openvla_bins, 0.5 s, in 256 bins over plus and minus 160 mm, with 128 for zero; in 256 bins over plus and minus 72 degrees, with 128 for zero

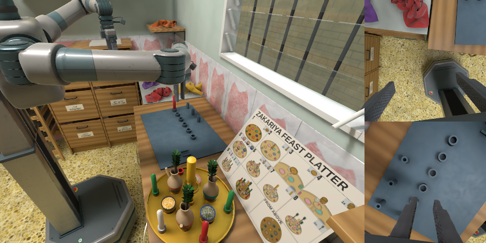R -14 -131 1012, 0 83 56, -71 39 -58, 34. L -400 -366 1064, 0 82 57, 51 49 -70, 128. Base. Camera 633, 0 -82 -57

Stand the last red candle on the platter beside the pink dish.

108 94 181 129 126 127 67 128 128 129 128 128 128 255 128 128 128
